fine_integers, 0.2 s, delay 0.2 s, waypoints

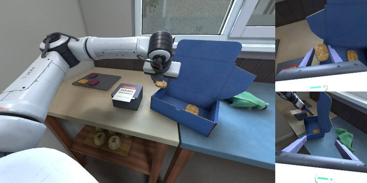R 530 -210 226, 35 71 -61, 90 -44 0, 128. L 580 197 126, 68 16 -72, 21 -98 -2, 59. Base. Head 34 33. Camera 144 50 349, 69 48 -54, 57 -82 0
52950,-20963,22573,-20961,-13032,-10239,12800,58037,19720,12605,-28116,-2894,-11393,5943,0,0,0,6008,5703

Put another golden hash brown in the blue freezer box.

52905,-20934,22583,-21008,-13011,-10299,12800,59604,12983,8317,-29265,158,-11387,5357,58,10,10,5926,5709
